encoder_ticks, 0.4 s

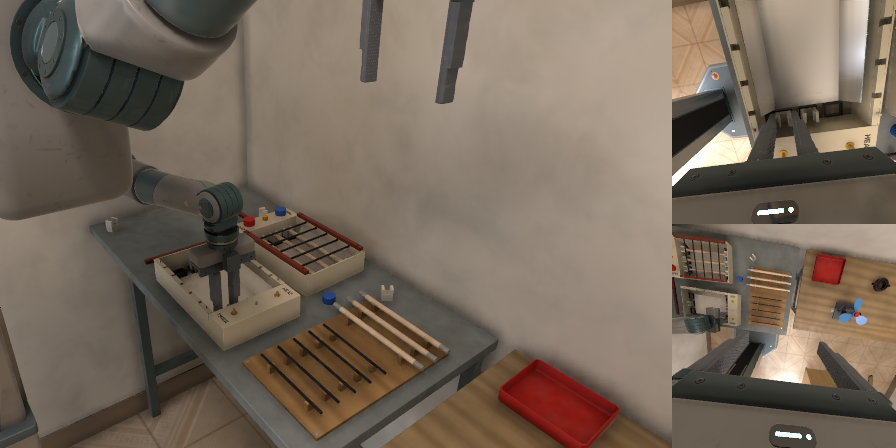R joints -23 133 41 124 128 -77 53, 434 -292 584, 0 0 -100, 0 -100 0, 128. L joints 25 27 -72 117 -148 97 -14, 346 76 28, 0 -1 -100, 100 0 0, 27. Torso joints 919. Base. Camera -103 -767 725, 60 66 -45, 76 -65 5
1788,3556,2516,3459,3506,1169,2653,128,2334,2351,1225,3374,370,3149,1891,27,919,0,0,2048

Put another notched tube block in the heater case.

1789,3555,2516,3460,3506,1169,2653,128,2332,2345,1217,3368,357,3151,1895,0,919,0,0,2048
